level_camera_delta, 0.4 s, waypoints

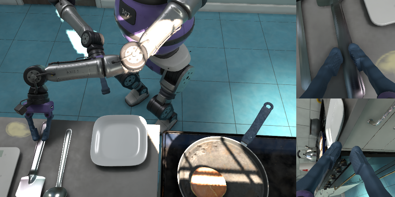R -164 790 579, 28 34 -90, -10 94 33, 16. L -370 807 391, -3 71 -70, -100 -1 3, 13. Camera 829, 0 83 56, 100 0 0

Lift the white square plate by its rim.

R500500500 L522505534501500499500
